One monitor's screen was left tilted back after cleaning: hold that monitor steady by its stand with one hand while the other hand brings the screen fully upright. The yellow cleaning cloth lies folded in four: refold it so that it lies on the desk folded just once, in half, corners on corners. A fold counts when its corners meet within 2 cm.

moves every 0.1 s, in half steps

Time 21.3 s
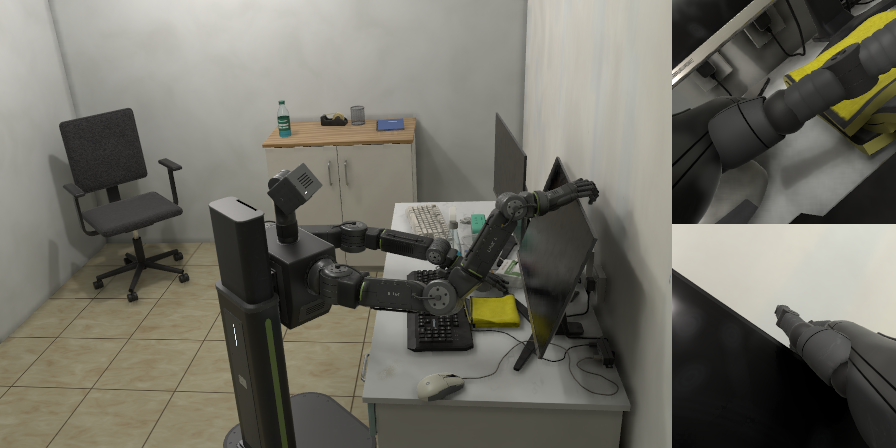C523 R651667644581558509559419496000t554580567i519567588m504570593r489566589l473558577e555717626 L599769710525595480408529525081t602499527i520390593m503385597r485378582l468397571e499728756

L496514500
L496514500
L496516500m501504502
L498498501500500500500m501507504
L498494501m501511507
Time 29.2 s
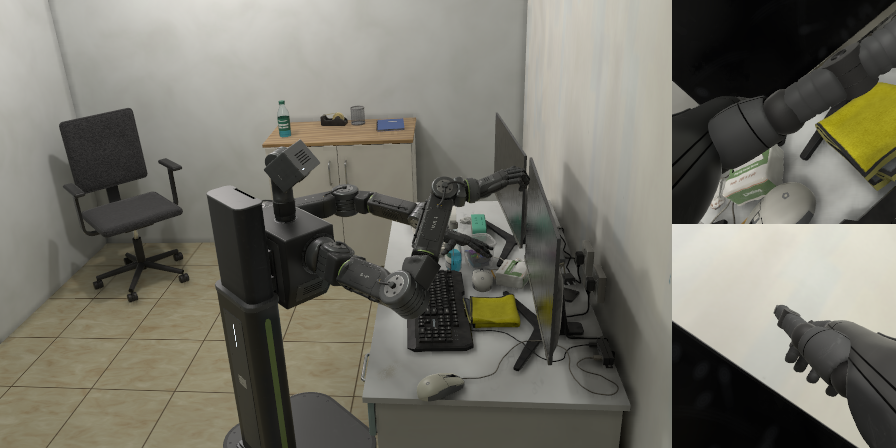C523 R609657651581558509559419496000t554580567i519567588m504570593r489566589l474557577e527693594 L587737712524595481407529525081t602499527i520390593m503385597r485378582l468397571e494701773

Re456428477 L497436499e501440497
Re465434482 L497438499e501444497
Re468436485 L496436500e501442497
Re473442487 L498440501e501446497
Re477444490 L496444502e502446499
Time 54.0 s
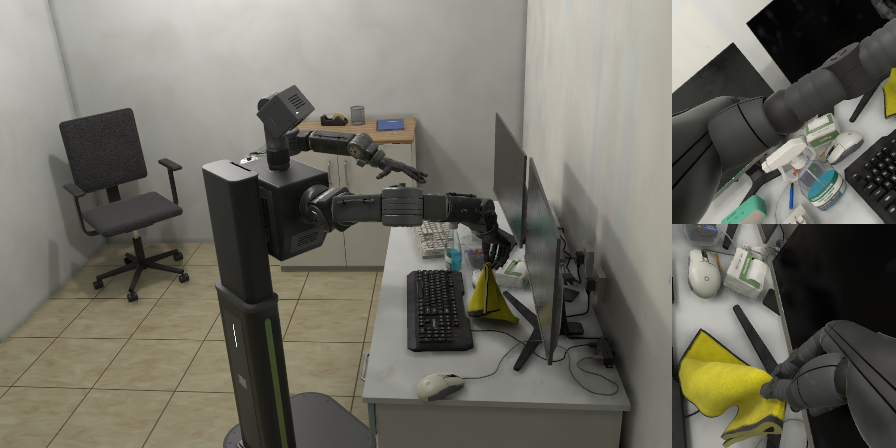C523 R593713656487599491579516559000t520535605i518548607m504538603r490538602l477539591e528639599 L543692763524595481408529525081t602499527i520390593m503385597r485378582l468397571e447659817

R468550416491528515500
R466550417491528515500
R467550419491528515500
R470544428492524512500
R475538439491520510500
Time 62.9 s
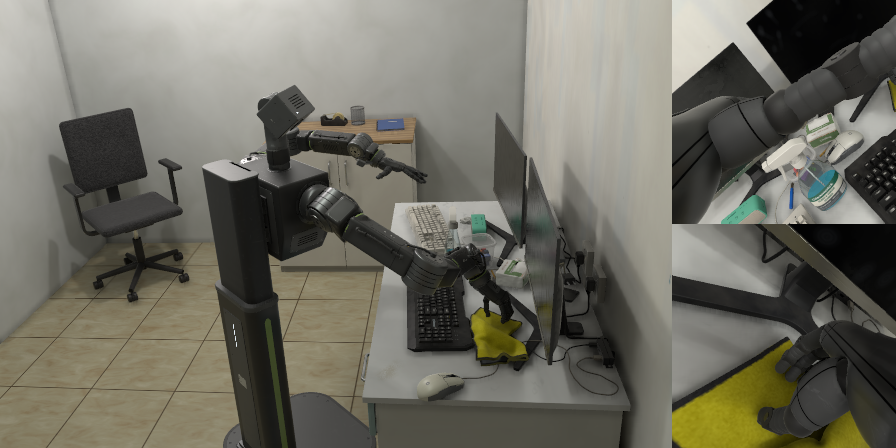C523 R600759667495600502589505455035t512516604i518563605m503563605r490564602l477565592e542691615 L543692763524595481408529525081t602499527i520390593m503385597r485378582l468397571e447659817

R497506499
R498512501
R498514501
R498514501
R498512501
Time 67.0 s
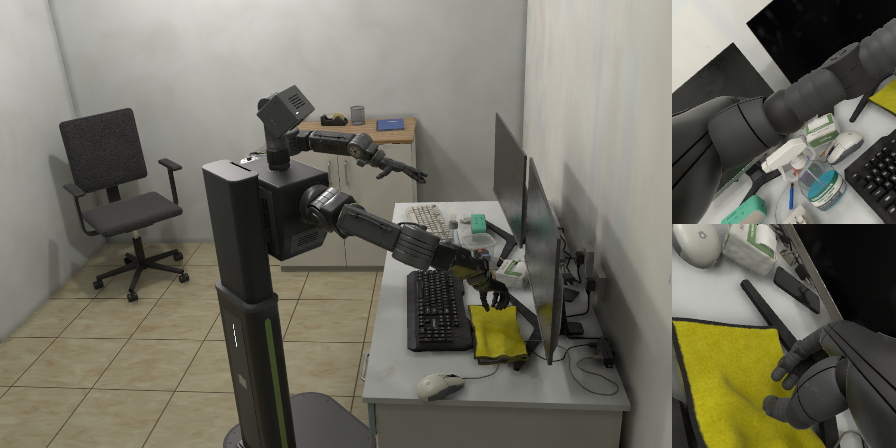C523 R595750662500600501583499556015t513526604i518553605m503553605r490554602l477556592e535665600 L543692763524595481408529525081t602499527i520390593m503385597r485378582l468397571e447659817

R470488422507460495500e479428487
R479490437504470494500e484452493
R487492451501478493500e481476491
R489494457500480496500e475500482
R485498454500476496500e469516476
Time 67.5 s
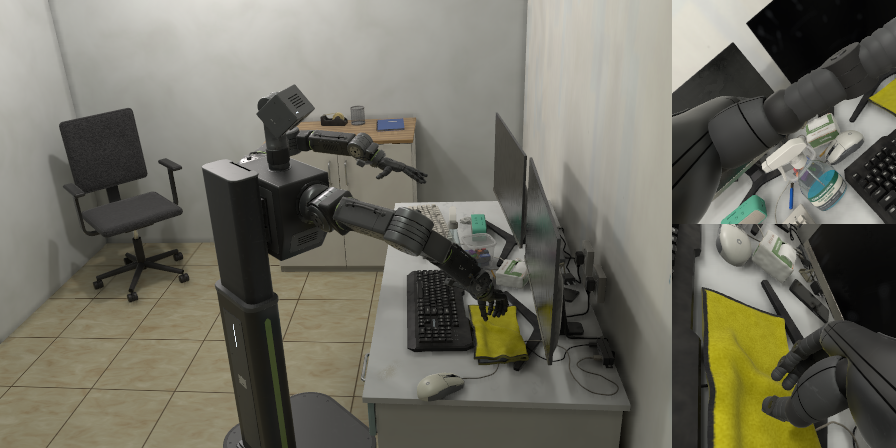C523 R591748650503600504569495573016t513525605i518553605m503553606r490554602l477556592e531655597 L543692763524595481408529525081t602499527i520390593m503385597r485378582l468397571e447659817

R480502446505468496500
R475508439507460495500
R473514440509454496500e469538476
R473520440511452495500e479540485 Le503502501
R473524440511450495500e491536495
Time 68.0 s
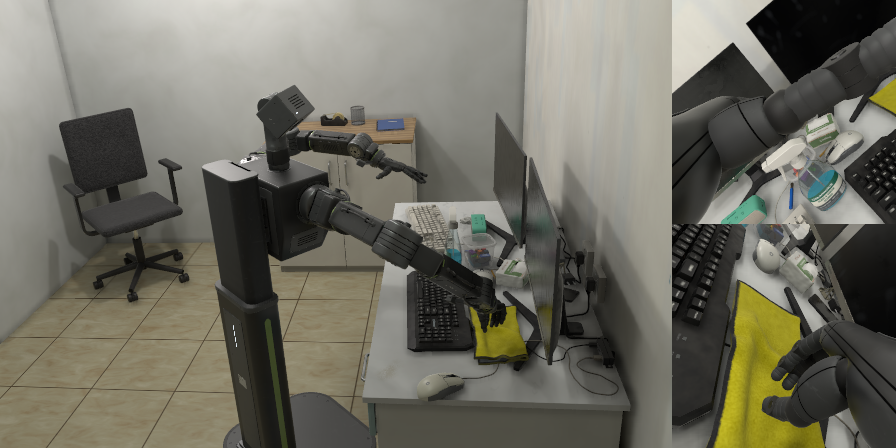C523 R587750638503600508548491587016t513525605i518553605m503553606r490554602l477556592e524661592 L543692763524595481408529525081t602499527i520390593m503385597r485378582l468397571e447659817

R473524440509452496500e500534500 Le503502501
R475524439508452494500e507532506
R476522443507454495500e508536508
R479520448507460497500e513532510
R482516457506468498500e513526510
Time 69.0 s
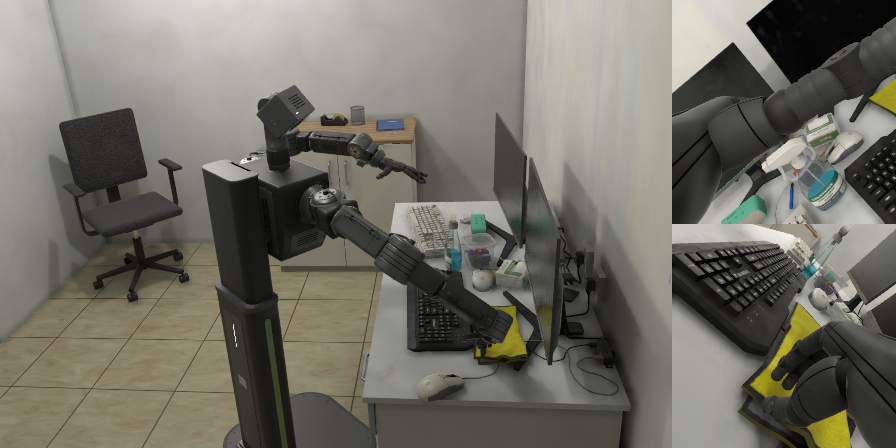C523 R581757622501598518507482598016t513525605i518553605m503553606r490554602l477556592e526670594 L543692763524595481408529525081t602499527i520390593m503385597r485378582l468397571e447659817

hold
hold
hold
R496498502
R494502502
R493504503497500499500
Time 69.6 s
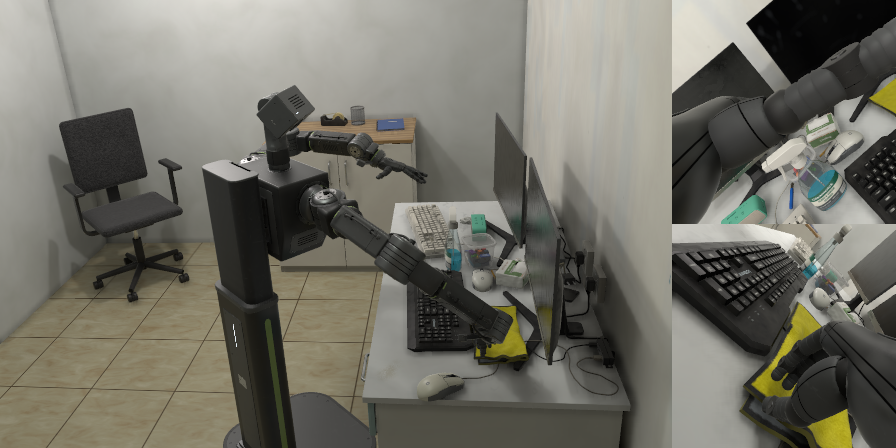C523 R580757622501598518507482598016t513525605i518553605m503553606r490554602l477556592e526670594 L543692763524595481408529525081t602499527i520390593m503385597r485378582l468397571e447659817

R494504502
hold
R496500500500500500500
hold
hold
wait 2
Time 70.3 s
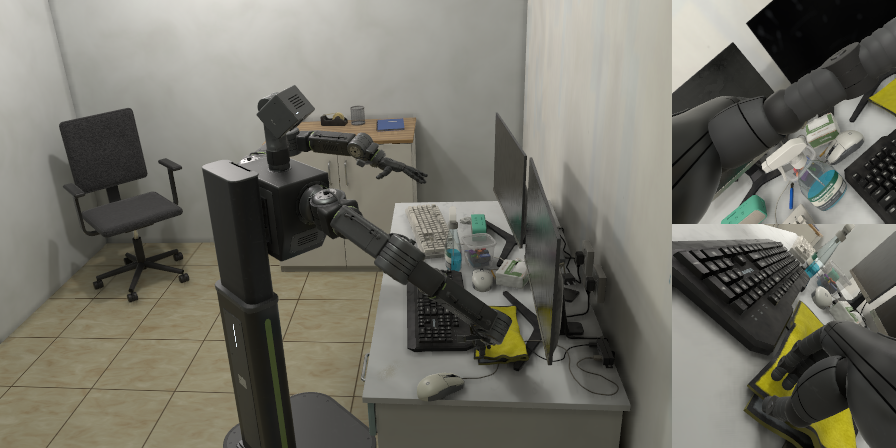C523 R580758622501599517507483598016t513525605i518553605m503553606r490554602l477556592e526670594 L543692763524595481408529525081t602499527i520390593m503385597r485378582l468397571e447659817

R498498501
R498500501 L498502501
R498502501
R498504501e498510501 L498506501e502504499
R498506501e497512499 L496508500
R498508501e496516500 L496510500
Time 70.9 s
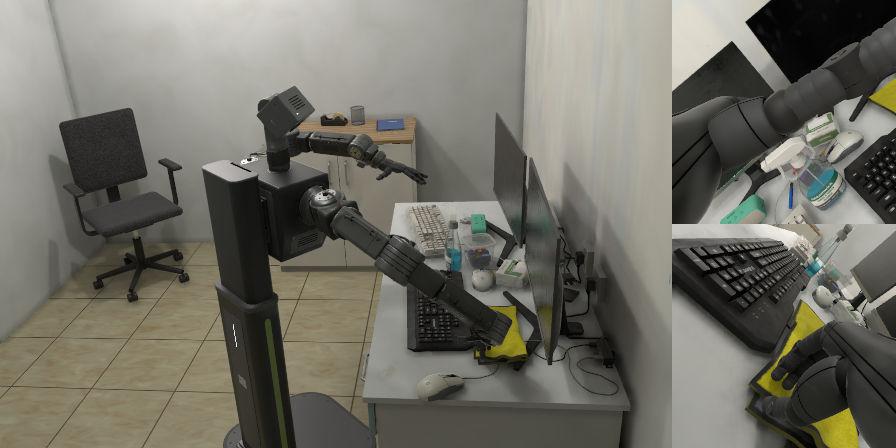C523 R580759622501599517507483598016t513525605i518553605m503553606r490554602l477556592e526671594 L543693763524595481408529525081t602499527i520390593m503385597r485378582l468397571e447660817

R496508502e497512499 L496510500
R496510502e501512502 L496510502
R496510500e503510501 L498512501
R497510499e503512501 L498512501
R498510501e503512501 L498512501
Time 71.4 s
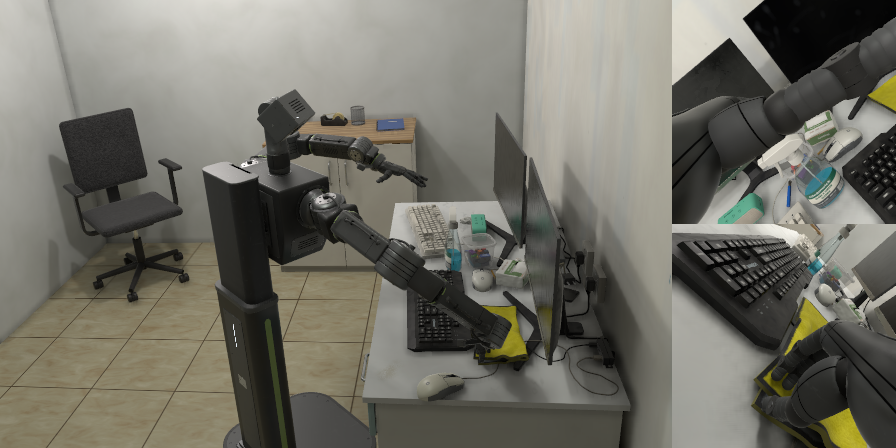C523 R580762622501599517507483598016t513525605i518553605m503553606r490554602l477556592e525674593 L543695763524595481408529525081t602499527i520390593m503385597r485378582l468397571e447662817

R498510501e503512501 L496510500
R498508501e505510502 L496508500
R498506501e503510501 L496508500
R498506501e501506502 L498506501
L498506501
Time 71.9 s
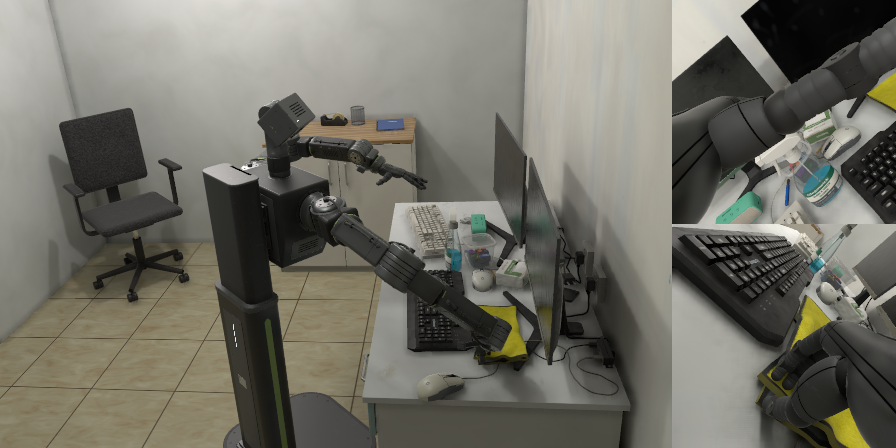C523 R580763623501599517507483598015t513526605i518553605m503553606r490554602l477556592e525676593 L543697763524595481408529525081t602499527i520390593m503385597r485378582l468397571e447664817

R498498501 L498498501
Rt500499499
Rm500501499 L497496499
hold
Rt500499500
Ri500499500r500499500l500498500
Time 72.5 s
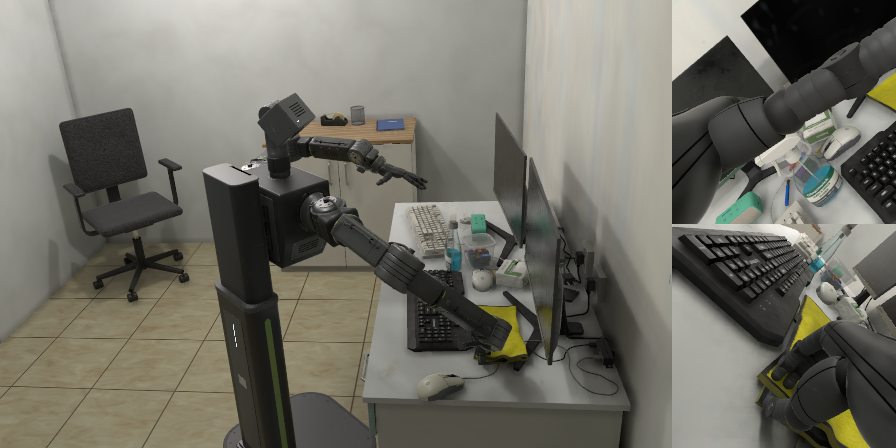C523 R580763623501599517507483598016t513525604i518553605m503554604r490554602l477556592e525676593 L543697762524595481408529525081t602499527i520390593m503385597r485378582l468397571e447664817

R497498497t500503501i500495500m500497501r500496500l500494500
R498498494r500496500
R497498493t500504500i500495500m500496500r500496500l500495500
R496500491t500505500m500495500r500496500
R496500491t501513496i499493498m500496499r500494500l501496500
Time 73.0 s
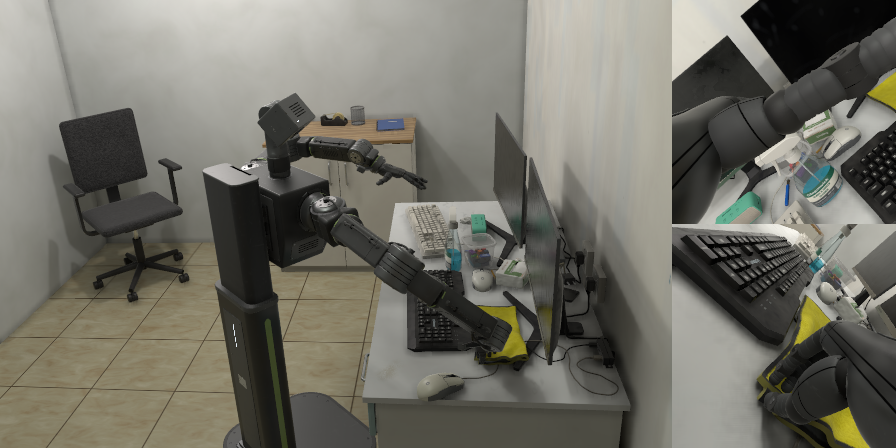C523 R580763621501599517507483598006t513530604i518548606m503550606r490548602l476549592e525676593 L543697762524595481408529525081t602499527i520390593m503385597r485378582l468397571e447664817

R496500491t503528486i499484493m501492496l501496500
Rt506536477i499478489m501488494r500495500l500496500
Rt505530481i498480490m501490495
Rt504524486i498481491
R497500499t504521488i498482492m500491497l500499500
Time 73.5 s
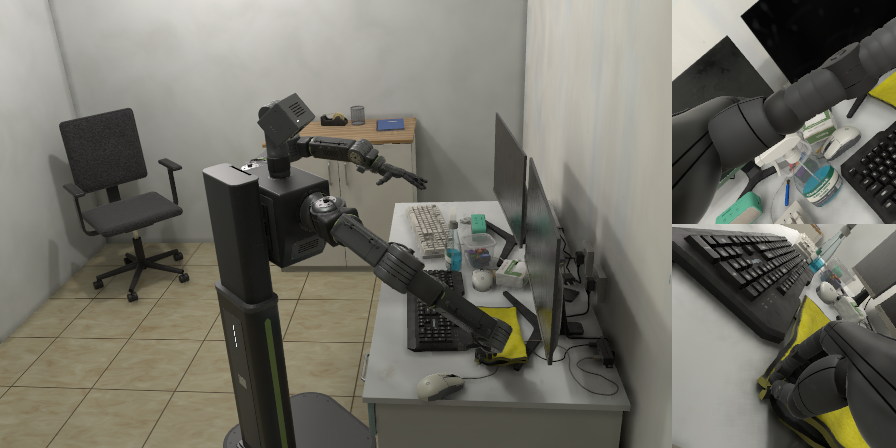C523 R580763620501599517507483598000t513541601i518547606m504548605r490542602l476544592e525676593 L543697762524595481408529525081t602499527i520390593m503385597r485378582l468397571e447664817

Rt503517491i498483493m500492497r500499500l500499500
Rt502513493i498486494m500493497r500498500l500498500
Rt500507497i496490496m500496498r500498500
Rt500503499i496493498m500497499
Rt502500501i499494498m501498500
Rt501499501i499495498
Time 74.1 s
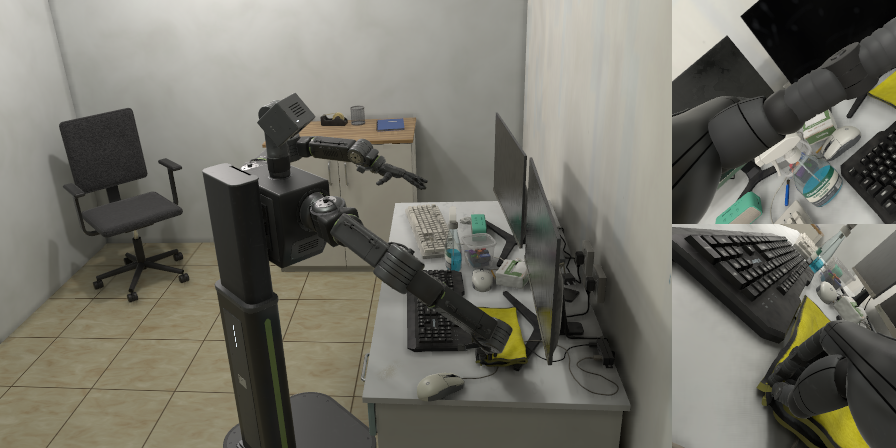C523 R580763620501599517507483598000t512540602i518545606m503546605r490541602l476542592e525676593 L543697762524595481408529525081t602499527i520390593m503385597r485378582l468397571e447664817

Rt501498501
Rt501497501i499496499m500499500l501499500
Ri500497499
Rt500484502
Rt499476502
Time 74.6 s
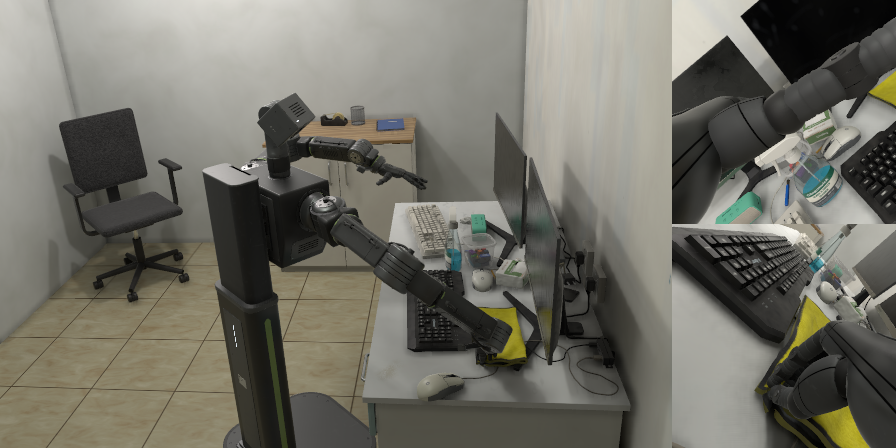C523 R580763620501599517507483598000t512535603i518544605m503546605r490541602l477541592e525676593 L543697762524595481408529525081t602499527i520390593m503385597r485378582l468397571e447664817

hold
hold
hold
hold
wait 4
Ri499498498m501491493r501496496
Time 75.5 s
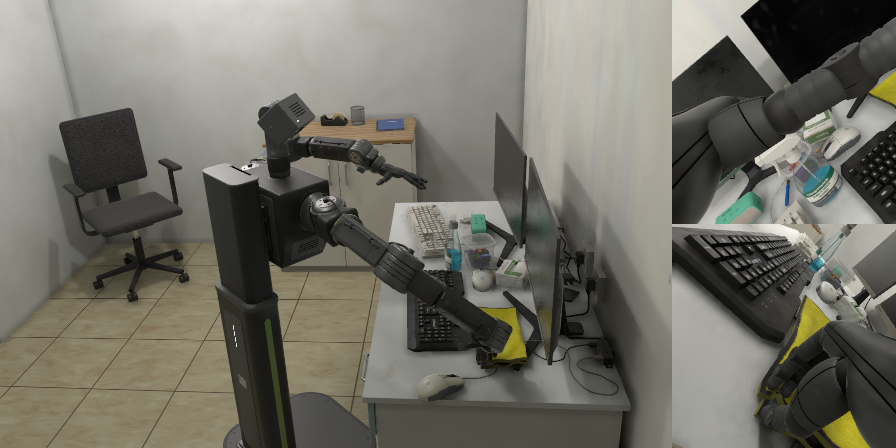C523 R580763620501599517507483598013t510518604i518542604m503544605r490540602l477541592e525676593 L543697762524595481408529525081t602499527i520390593m503385597r485378582l468397571e447664817

hold
Ri500497497m500492493r501496496
Ri500497497m500493493r501497496
Ri500497497m500494493r500497496
Ri500497496m501496493r500497495
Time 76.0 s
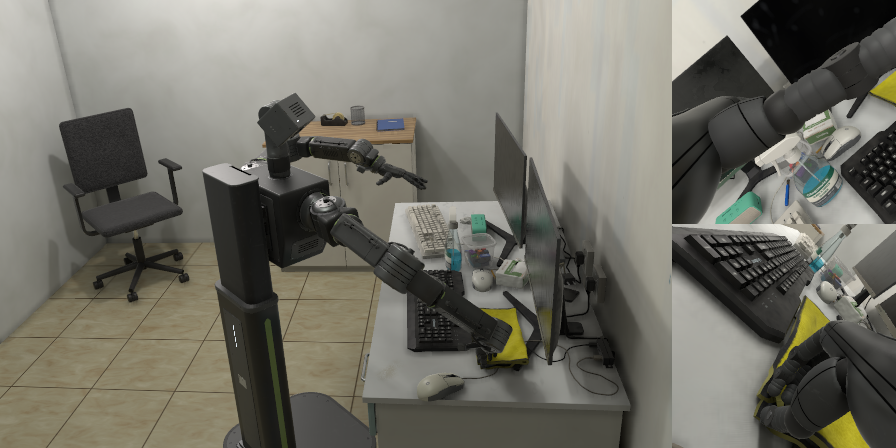C523 R580763620501599517507483598005t510517604i517534598m504535595r491533595l477541592e525676593 L543697762524595481408529525081t602499527i520390593m503385597r485378582l468397571e447664817

Ri500497496m500497494r500498495
Ri500498496m500497494r500498495
Ri500498496r500498495
Rr501498495
Rr501498495
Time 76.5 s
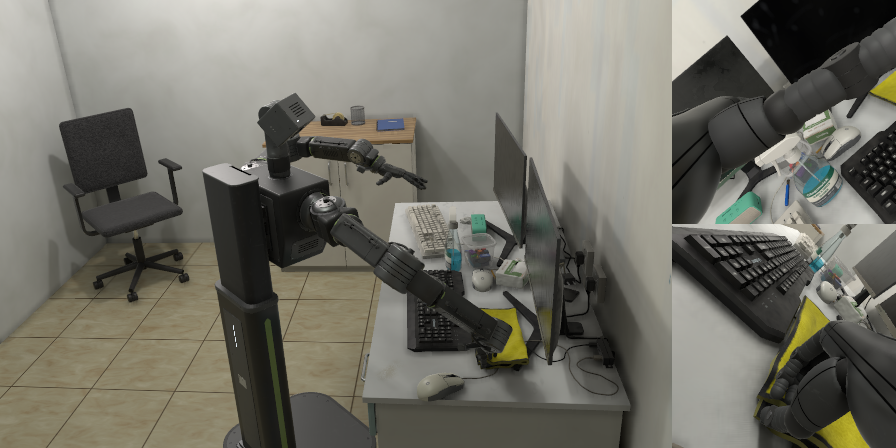C523 R580763620501599517507483598002t510517604i517531592m504532588r492530586l477541592e525676593 L543697762524595481408529525081t602499527i520390593m503385597r485378582l468397571e447664817

hold
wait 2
R498488501
R498476501
R498458501t500497500
R496446500
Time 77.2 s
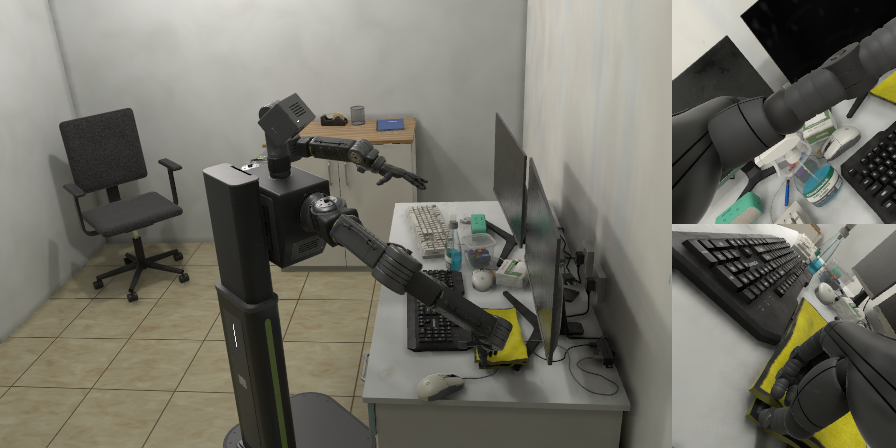C523 R580761620501599517507483598004t510514604i517531592m504531588r492529584l477541592e523676592 L543697762524595481407529525081t602499527i520390593m503385597r485378582l468397571e447664817

R496444500
R497450499
hold
hold
hold
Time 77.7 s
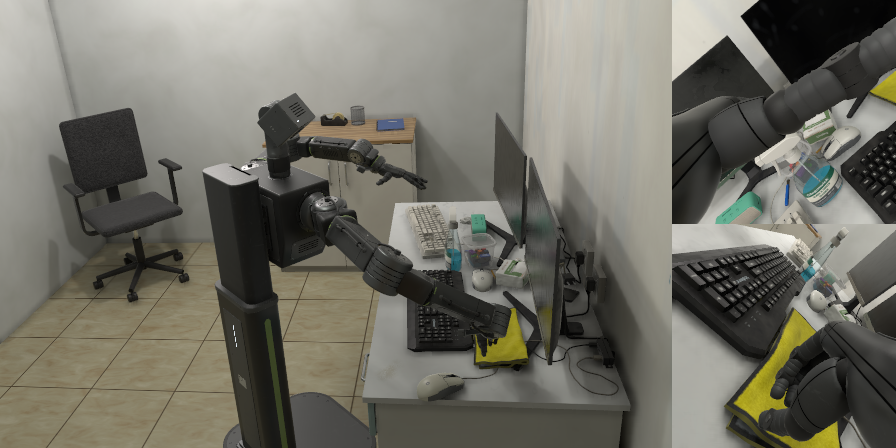C523 R580753620501599517507483598005t510514604i517531592m504531588r492529584l477541592e518675589 L543697762524595481408529525081t602499527i520390593m503385597r485378582l468397571e447664817

R498496501
hold
hold
R497498499500508500500t502510500i501522513m499522517r497525519l499509500
R498498496500518500500t502511500l500514500
R500498494500532500500t502508500i501518509m499517512r498520512
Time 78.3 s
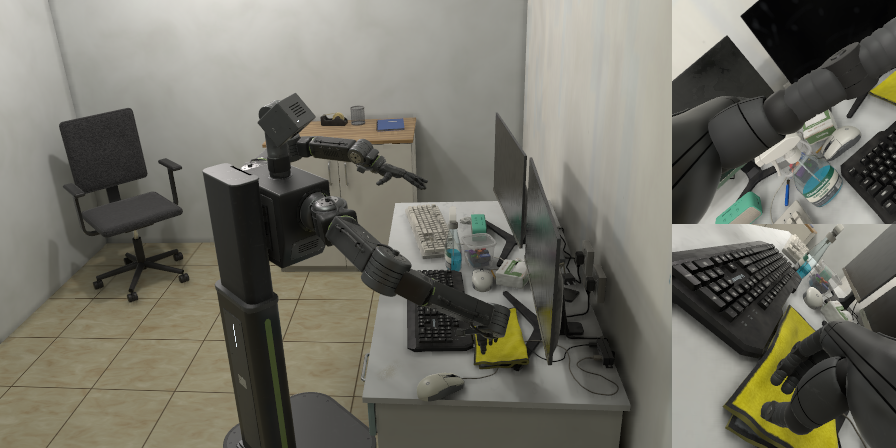C523 R580752620501599517512483598015t512522604i518550604m503550604r489550601l477551592e517675589 L543697762524595481408529525081t602499527i520390593m503385597r485378582l468397571e447664817

R501498491500540500500t502509498i500503501m500504502
R500500489499546498500t501502501i500501501m500501501
R502500488501548497500t500501501
R501500491501550497500
R503498490502550499500e453508487
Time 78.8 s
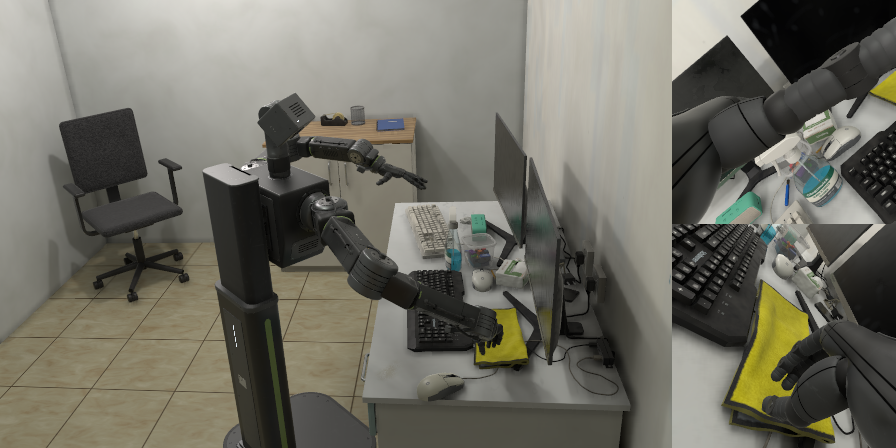C523 R581753618507599515541483590015t513526605i518553605m503553606r489554602l477555592e509675586 L543697762524595481408529525081t602499527i520390593m503385597r485378582l468397571e447664817

R501498491502550499500
R501498491502550499500
R500502494501550497500
R500504494499548498500e469494493
R498506496499548498500
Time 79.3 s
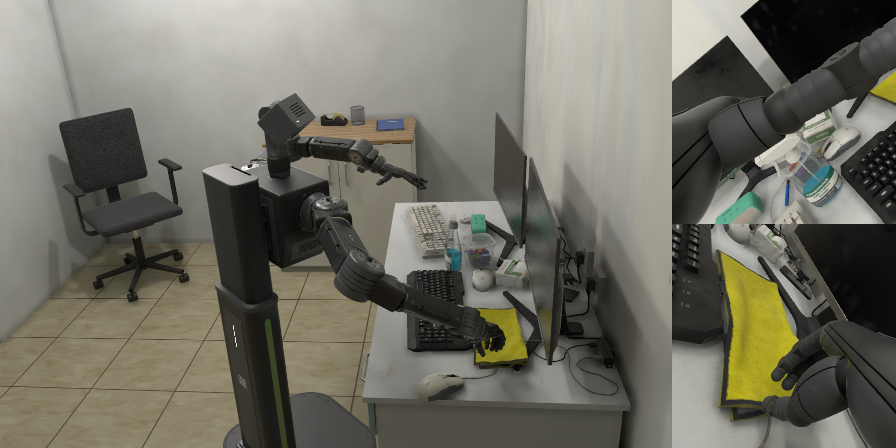C523 R582753616512599512568483571015t513526605i518553605m503553606r489554602l477555592e502674584 L543697762524595481408529525081t602499527i520390593m503385597r485378582l468397571e447664817

R499508498501548497500
R497510499501550497500
R498510501501550497500
R498512501499550498500
R498512501499548498500
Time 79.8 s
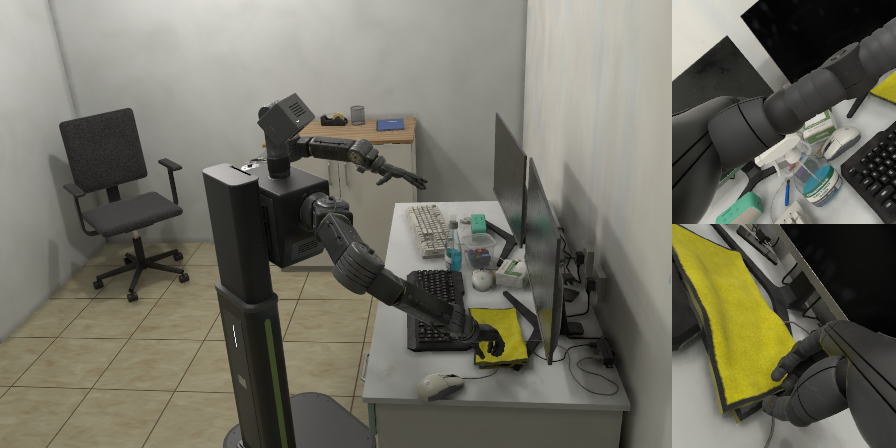C523 R582756616516598508588482544015t513526605i518553605m503553606r489554602l477555592e501669584 L543697762524595481408529525081t602499527i520390593m503385597r485378582l468397571e447664817

R498512501502542499500e547454513
R498508501501536497500
R496506502502528499500
R496504502499522498500
hold
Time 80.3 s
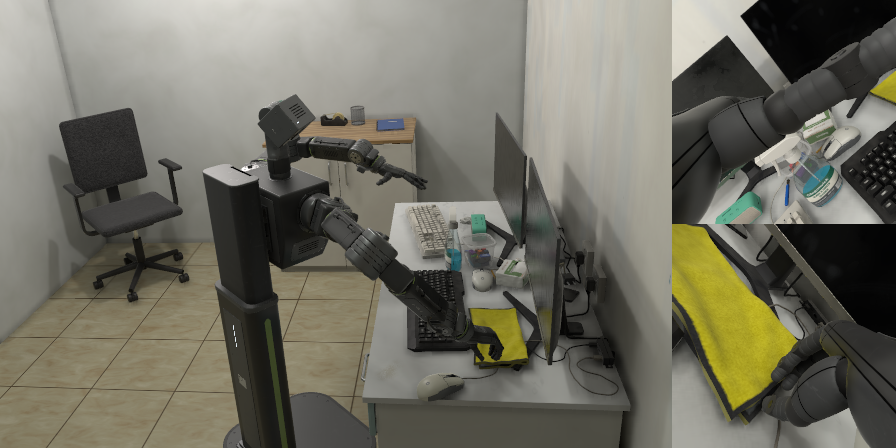C523 R582757616518598505595481524015t513526605i518553605m503553606r489554602l477555592e509662586 L543697762524595481407529525081t602499527i520390593m503385597r485378582l468397571e447665817

hold
R498500501500502500500
hold
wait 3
R498502501
R498508501
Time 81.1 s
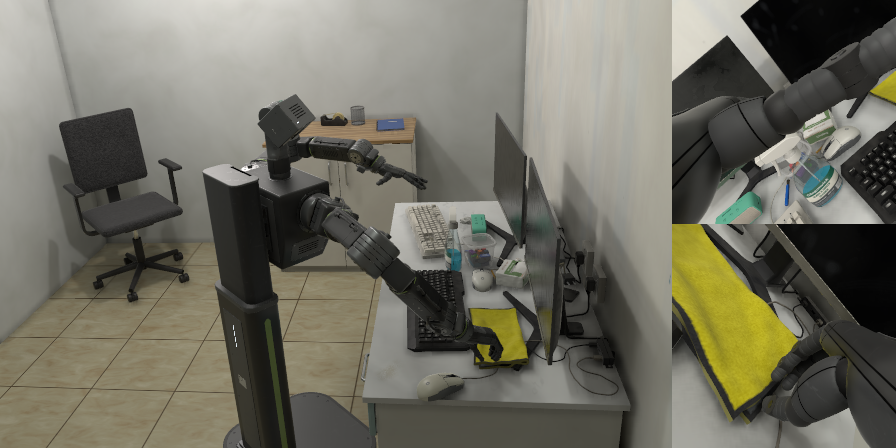C523 R582758616519598504596481522015t513526605i518553605m503553606r489554602l477555592e510661587 L543697762524595481408529525081t602499527i520390593m503385597r485378582l468397571e447665817

R498512501
R497514499
R497514499
R498512501
R498514501e518504506
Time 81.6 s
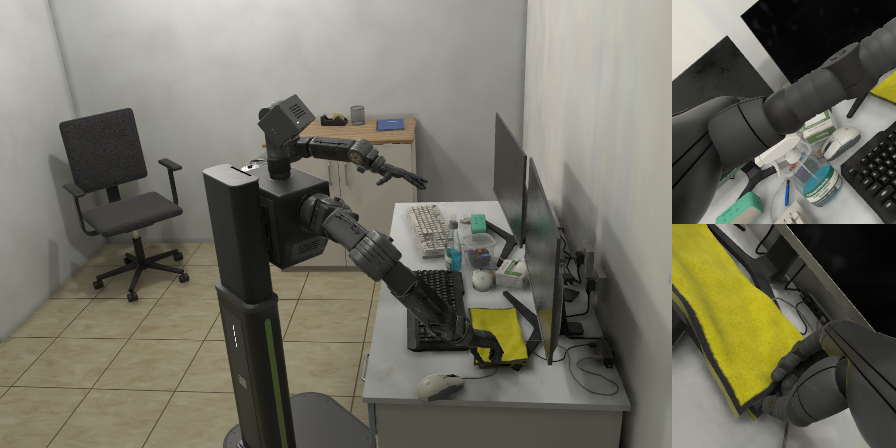C523 R582761616519598504596481522015t513526605i518553605m503553606r489554602l477555592e511663587 L543697762524595481408529525081t602499527i520390593m503385597r485378582l468397571e447665817

R498514501e520502507
R498514501e520502507
R497512499e515504505
R498508501e513504505
hold
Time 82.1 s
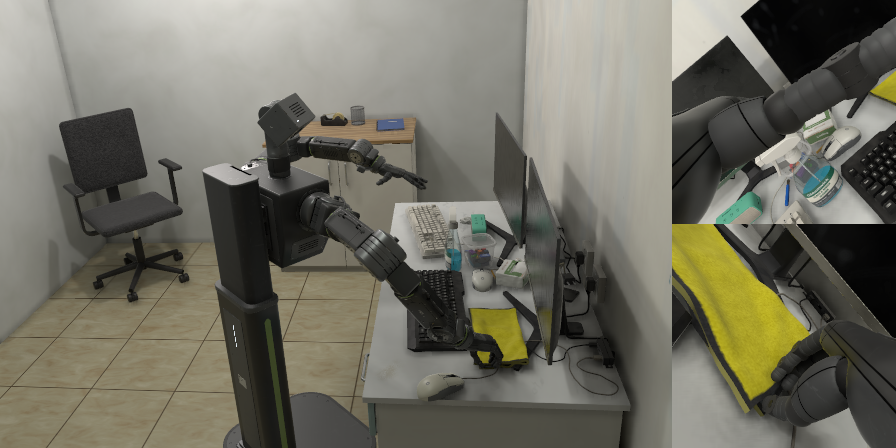C523 R582763616519598504596481522014t513526605i518553605m503553606r489554602l477555592e514664588 L543697762524595481408529525081t602499527i520390593m503385597r485378582l468397571e447664817

R498498501
Rt500499500
hold
hold
Rt500499500i500501500
hold
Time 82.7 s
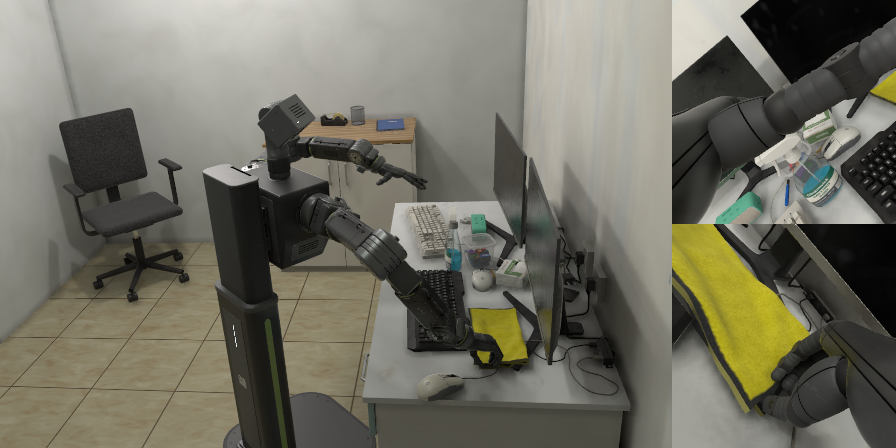C523 R582763616519598504596481522014t512526604i518553605m503553606r489554602l477555592e515663588 L543697762524595481408529525081t602499527i520390593m503385597r485378582l468397571e447665817

R497498499500502500500t500496500i500503500m500503500r500503500l500503500
R497498499501506502500t500489500i500508500m500509500r500508500l500508500
R497498499500512504500t500486500i500509500m500510500r500509500l500509500
R500498500499518507500t500486499i500507500
R500500500499520507500t500489499
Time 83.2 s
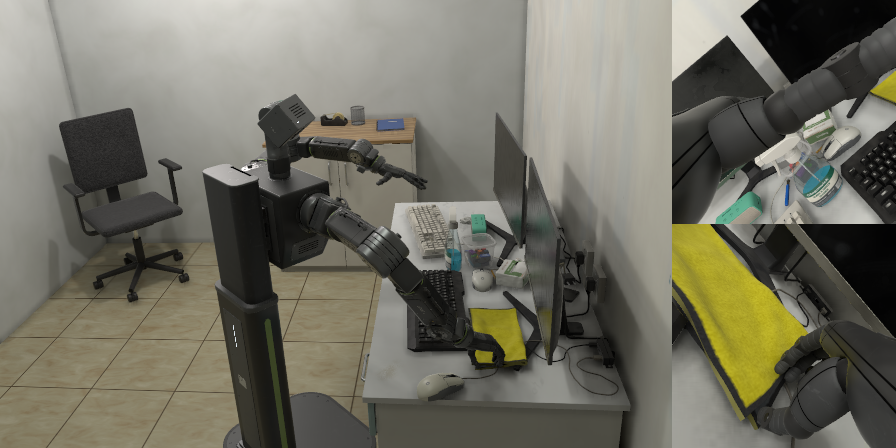C523 R582763615516599503597483516036t513514604i518562605m503563606r489563602l477564592e516662589 L543697762524595481408529525081t602499527i520390593m503385597r485378582l468397571e447665817

R500500500499522507500
R497500499499520507500
R497498499499520509500t501507500i500496499m500497499r500495500l500496500e528482515
R497498499499520509500t501520498i500491498m500494498r500494500l500494500e534478519
R498500501t503531493i499485497m500492498
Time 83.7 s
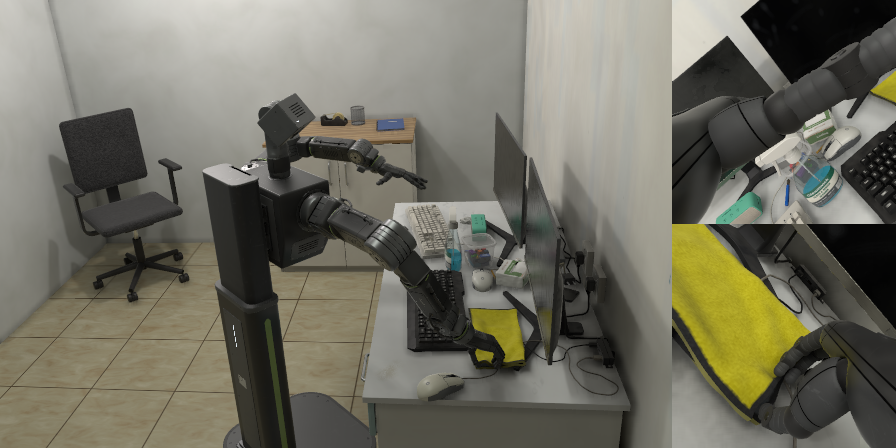C523 R582763615511599500599489502022t513523603i518556604m503559604r489558602l477560592e521659591 L543697762524595481408529525081t602499527i520390593m503385597r485378582l468397571e447664817

Rt502525493i499487497m500493498r500496500l500496500
Rt501509498i500493499m500495500r500494500l500494500
Rt499497502i500498500r500494500l500493500
Rt499494503i500499501m500498501r500494500l500494500
Rt499493503r500496500l500496500
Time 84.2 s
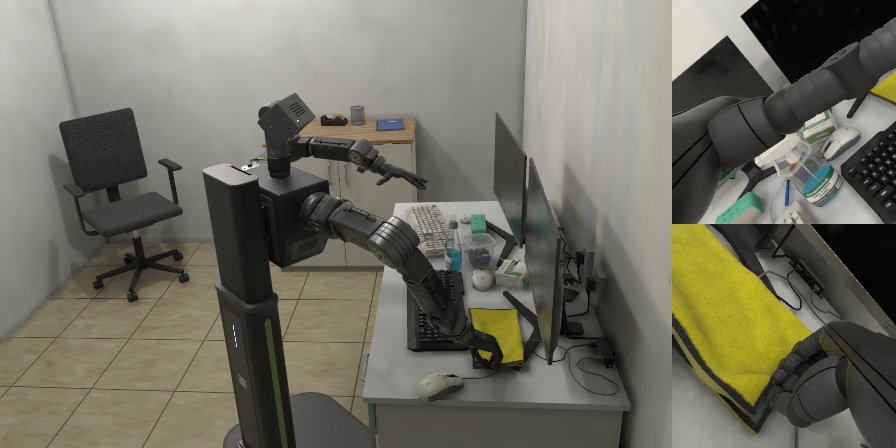C523 R582763615510599500599490500005t514533601i517549604m503552604r489550602l477552592e523658592 L543697762524595481408529525081t602499527i520390593m503385597r485378582l468397571e447664817

Rt499493503i500501501m500499501r500496500l500497500
Rl500497500
Rr500498500
Rm500499500r500498500
R497496499t500498500l500499500
R497488499e507486506
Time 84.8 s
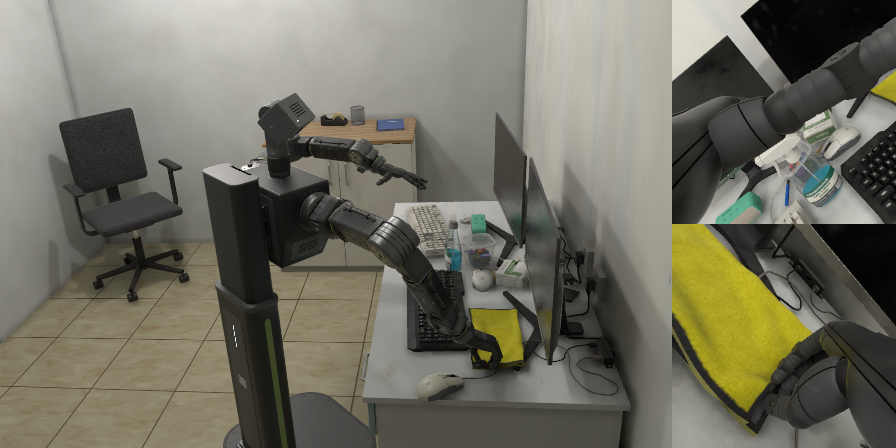C523 R582763615510599500599490500011t513527604i517550604m503551605r489546602l477548592e522658592 L543697762524595481408529525081t602499527i520390593m503385597r485378582l468397571e447664817

R497478499e508474510
R498470501t500499501e509468511
R498470501e506468510
R498476501t500494501i501508501m500508501r500511500l499511500
Rt500490500i501513501m500512500r500516500l499516500
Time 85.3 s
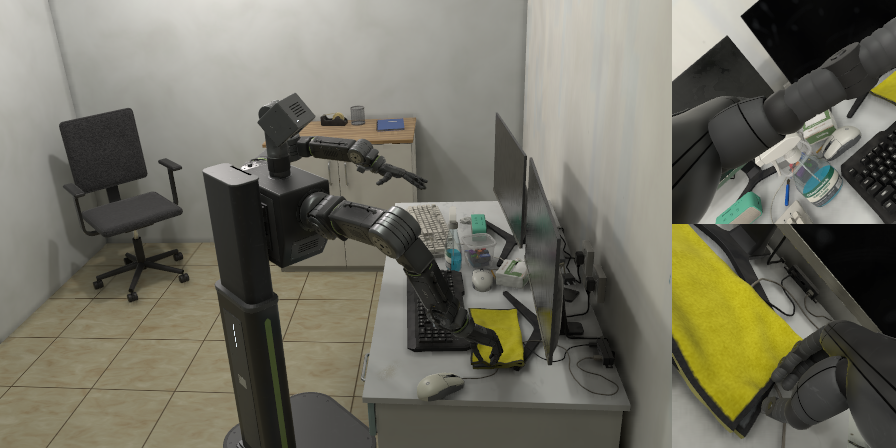C523 R582758615510599500599490500020t513523605i518555605m503555605r489551602l476553592e524653594 L543697762524595481408529525081t602499527i520390593m503385597r485378582l468397571e447664817

Rl500514500
Ri500506500r500509500l501508499
Rm500502500
hold
R497494499t500498500i500501500m500502500r500502500l500502500
R497472499t500493500i500507500m500507500r500507500l500508500e499474507
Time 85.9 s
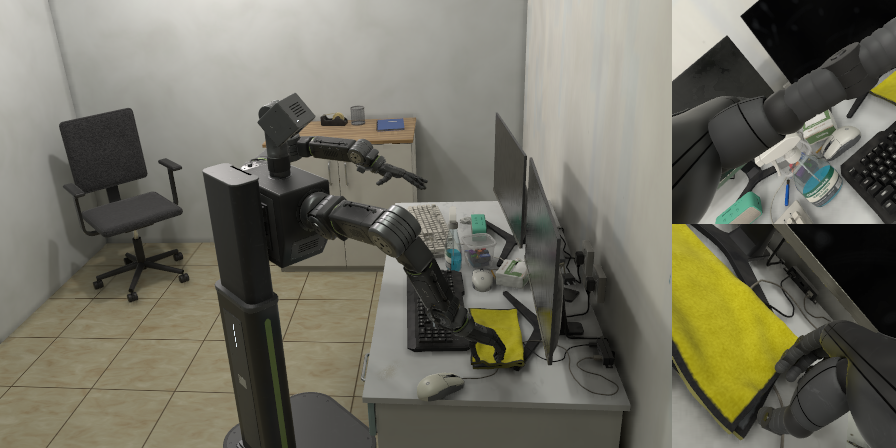C523 R582758615510599500599490500035t513515604i518563605m503563605r489564602l477565592e523652594 L543697762524595481408529525081t602499527i520390593m503385597r485378582l468397571e447664817

R494446500499500498500t500488500i500512500m500512500r500512500l500511500e495446513
R480416504500496496500t500484500i500516500m500516500r500516500l500512498e485414521
R463394509501490491500t500484500i500516500m500516500r500516500l500511496e467394524
R443384513501484487500t500489500l500508496e439392519
R431382516502482484500
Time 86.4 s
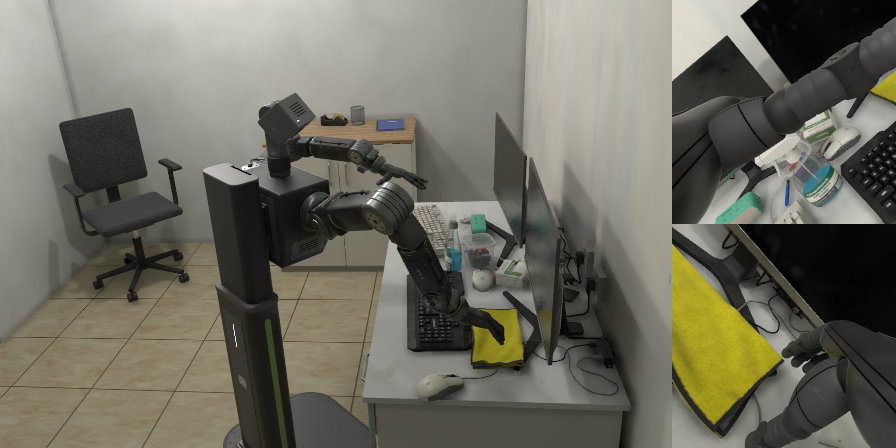C523 R578743616514599500599486504078t512494605i518585605m503584605r489585602l477581589e519637597 L543697762524595481408529525081t602499527i520390593m503385597r485378582l468397571e447664817

R431396516502482484500
R438412512503484486500
R450434510502486488500
R464452506503490490500
R476470505
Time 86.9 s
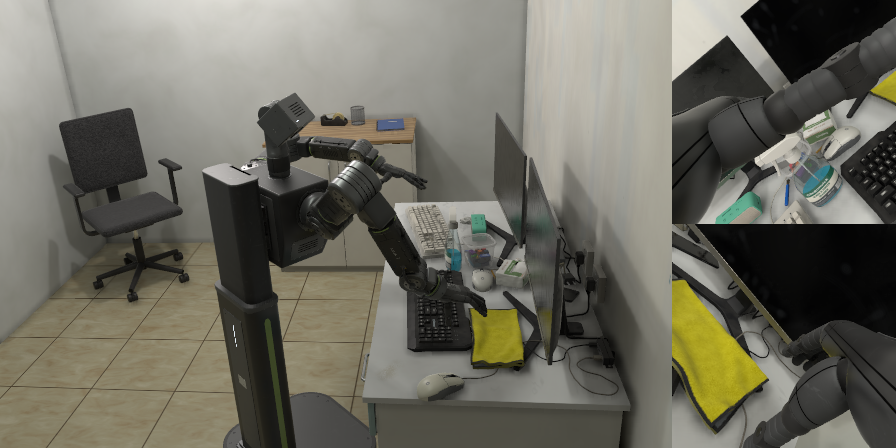C523 R568726618523597503596476514080t512493604i518586605m503585605r489586602l477582589e502625598 L543697762524595481408529525081t602499527i520390593m503385597r485378582l468397571e447664817

hold
hold
hold
R497498499
hold
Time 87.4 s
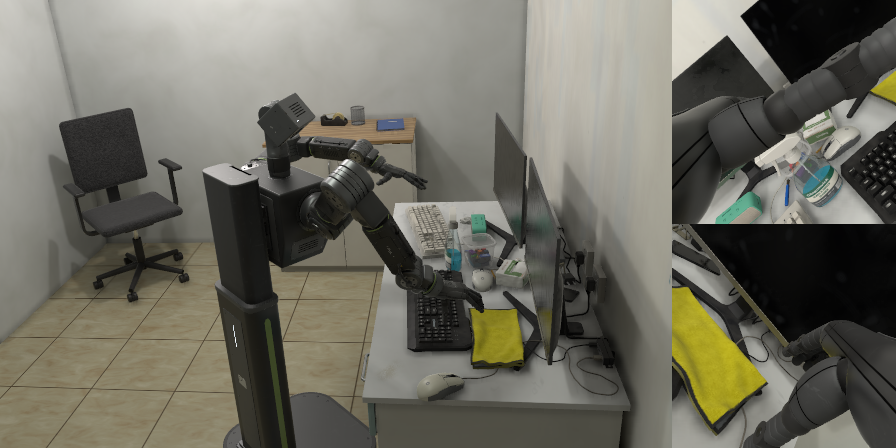C523 R566725619524597504596475515080t512493604i518586605m503585605r489586602l477582589e499624597 L543697762524595481408529525081t602499527i520390593m503385597r485378582l468397571e447664817

hold
hold
hold
hold
hold
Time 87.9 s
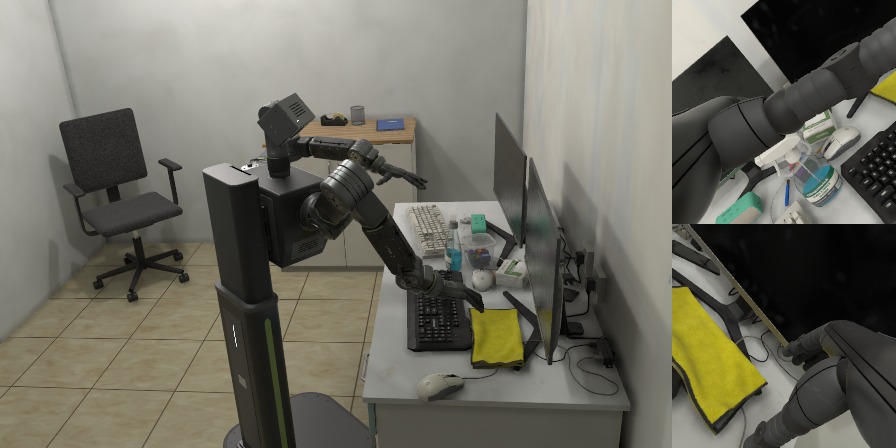C523 R566724618524597504596475515080t512493604i518586605m503585605r489586602l477582589e498624597 L543697762524595481408529525081t602499527i520390593m503385597r485378582l468397571e447664817

hold
hold
hold
hold
hold
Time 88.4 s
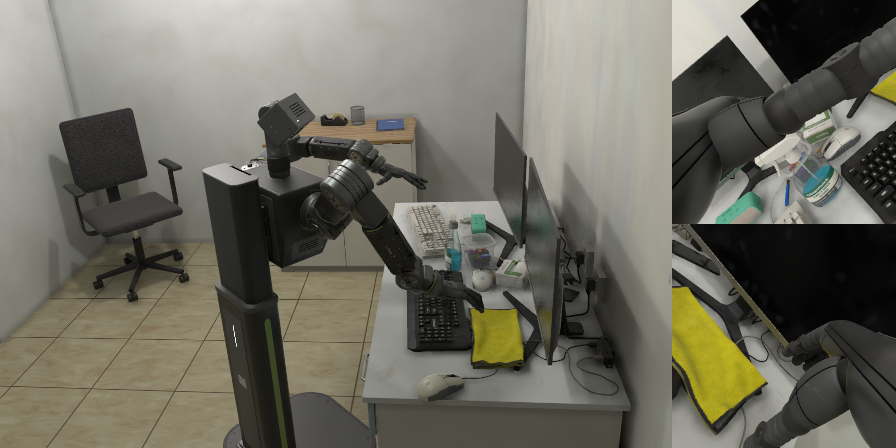C523 R566724618524597504596475515080t512493604i518586605m503585605r489586602l477582589e498624597 L543697762524595481408529525081t602499527i520390593m503385597r485378582l468397571e447664817

done
